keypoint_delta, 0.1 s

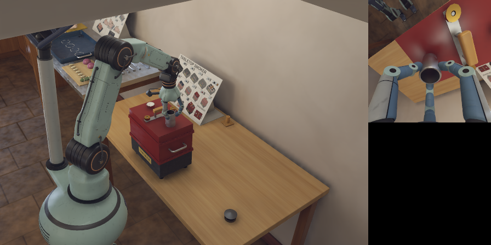R -45 960 1417, 3 100 0, 42 -1 91, 38, tips 0 -25 146, 23 14 145, -24 15 146. Base. Camera 1301, 1 58 82, 100 -2 0

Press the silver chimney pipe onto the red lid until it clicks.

R500507500506500514494501486t500523489i471484482m531482482
